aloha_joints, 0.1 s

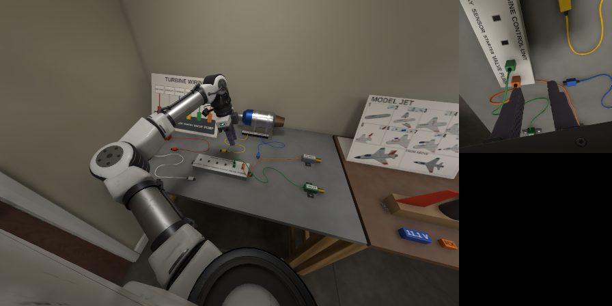R joints -71 97 80 91 -114 -95 -120, 725 160 138, -3 -30 -95, 99 10 -7, 30. Torso joints 606. Camera 248 25 551, 68 21 -70, 30 -95 0
[-1.233, 1.685, 1.392, 1.589, -1.992, -1.659, -2.098, 0.27, 0.606]

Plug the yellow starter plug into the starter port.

[-1.081, 1.832, 1.499, 1.560, -1.858, -1.704, -2.217, 0.27, 0.606]
